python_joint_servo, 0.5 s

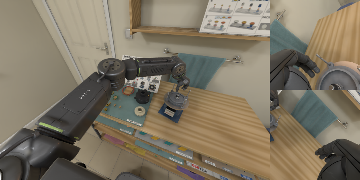R joints 25 109 -3 119 99 -68 29, 419 -385 382, 0 0 -100, 100 0 0, 81, tips 13 -10 103, 18 89 104, 3 90 105, -11 90 102, -24 88 86. L joints 98 2 -100 59 94 -49 11, 620 -116 235, 1 1 -100, -67 75 0, 38, tips 13 -14 105, 20 -65 106, 5 -65 105, -8 -34 55, -18 -32 50. Torso joints 711. Base. Head 18 42. Camera 134 23 608, 71 23 -67, 31 -95 0
right.servo_j([0.443, 1.897, -0.051, 2.078, 1.737, -1.192, 0.500])
right.gripper.move(0.081)
right.move_thumb(0.013, -0.010, 0.103)
right.move_index(0.018, 0.089, 0.104)
right.move_middle(0.003, 0.090, 0.105)
right.move_ring(-0.011, 0.090, 0.102)
right.move_little(-0.024, 0.088, 0.086)
left.servo_j([1.708, 0.034, -1.741, 1.038, 1.648, -0.861, 0.189])
left.gripper.move(0.038)
left.move_thumb(0.013, -0.014, 0.105)
left.move_index(0.020, -0.065, 0.106)
left.move_middle(0.005, -0.065, 0.105)
left.move_ring(-0.008, -0.034, 0.055)
left.move_little(-0.018, -0.032, 0.050)
torso.move(0.711)
base.move(0.000, 0.000, 0.000)
head.move(0.313, 0.731)

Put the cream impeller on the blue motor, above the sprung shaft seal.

right.servo_j([0.446, 1.894, -0.058, 2.082, 1.732, -1.189, 0.502])
left.servo_j([1.840, 0.316, -1.841, 1.432, 1.502, -0.859, 0.581])
left.gripper.move(0.055)
left.move_thumb(0.013, -0.006, 0.105)
left.move_index(0.020, -0.073, 0.106)
left.move_middle(0.005, -0.073, 0.105)
left.move_ring(-0.008, -0.034, 0.056)
left.move_little(-0.017, -0.032, 0.049)
torso.move(0.713)
